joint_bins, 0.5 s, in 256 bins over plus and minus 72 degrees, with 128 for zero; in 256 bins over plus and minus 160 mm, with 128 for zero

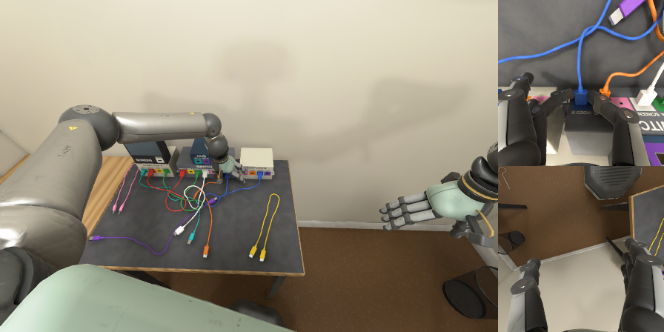R joints 144 57 -140 126 -74 20 59, 424 -331 275, 0 0 -100, 0 100 0, 126, tips 0 -75 145, 23 74 147, 0 74 147, -23 74 147. L joints 84 39 -106 85 -61 -12 52, 615 248 54, 21 0 -98, -12 99 -3, 18, tips 0 17 143, 23 -78 145, 0 -18 146, -23 -78 145. Torso joints 804. Base. Camera 131 19 706, 64 17 -75, 25 -97 0

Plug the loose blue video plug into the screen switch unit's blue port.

128 128 128 128 128 128 128 255 128 128 128 128 128 128 128 128 128 128 128 128 136 140 128 149 125 132 102 38 128 130 129 128 119 124 128 127 128 128 120 124 128 128 128 128
